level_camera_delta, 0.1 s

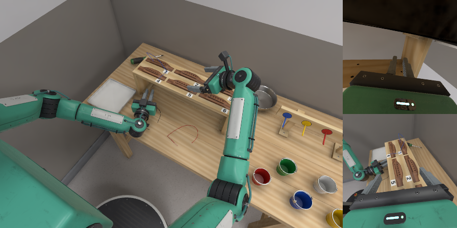R 93 622 565, -66 52 54, 63 -2 78, 110. L -132 795 640, 20 2 98, -98 0 20, 18. Camera 871, -3 84 54, 100 3 0

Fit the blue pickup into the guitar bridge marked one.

R500500500500500500500 L483474484495504501500
